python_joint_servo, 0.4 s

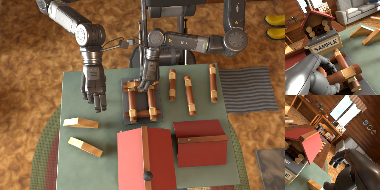R joints 107 67 -84 106 61 -63 40, 575 -340 1083, 33 -7 -94, 94 6 33, 45, tips 15 17 124, 23 77 125, 6 76 125, -10 41 66, -21 39 59. L joints 80 -4 -93 99 29 -86 111, 424 -195 869, 11 -31 -95, -99 -2 -10, 24, tips 15 -26 124, 23 -65 125, 6 -65 125, -10 -43 56, -22 -41 51. Torso joints 245. Base. Camera 854 -219 1850, -36 3 -93, 7 100 0
right.servo_j([1.863, 1.175, -1.468, 1.852, 1.059, -1.094, 0.700])
right.gripper.move(0.045)
right.move_thumb(0.015, 0.017, 0.124)
right.move_index(0.023, 0.077, 0.125)
right.move_middle(0.006, 0.076, 0.125)
right.move_ring(-0.010, 0.041, 0.066)
right.move_little(-0.021, 0.039, 0.059)
left.servo_j([1.400, -0.074, -1.615, 1.723, 0.511, -1.507, 1.934])
left.gripper.move(0.024)
left.move_thumb(0.015, -0.026, 0.124)
left.move_index(0.023, -0.065, 0.125)
left.move_middle(0.006, -0.065, 0.125)
left.move_ring(-0.010, -0.043, 0.056)
left.move_little(-0.022, -0.041, 0.051)
torso.move(0.245)
base.move(0.000, 0.000, 0.000)

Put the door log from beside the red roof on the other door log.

right.gripper.move(0.044)
right.move_little(-0.022, 0.039, 0.059)
left.servo_j([1.390, -0.057, -1.617, 1.737, 0.488, -1.482, 1.944])
left.gripper.move(0.009)
left.move_thumb(0.017, -0.043, 0.119)
left.move_index(0.023, -0.057, 0.123)
left.move_middle(0.006, -0.057, 0.122)
left.move_ring(-0.010, -0.044, 0.055)
left.move_little(-0.021, -0.041, 0.051)
